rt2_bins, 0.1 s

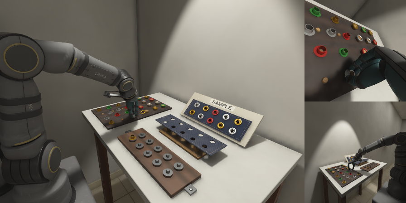R 438 157 13, 0 0 -100, 77 64 0, 10, tips 13 28 104, 18 50 106, 4 51 105. Base. Camera 106 -458 359, 54 75 -38, 81 -58 0

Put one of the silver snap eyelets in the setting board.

0 128 127 134 128 128 128 255 128 129 128 128 128 128 128 128 128 128 128 128
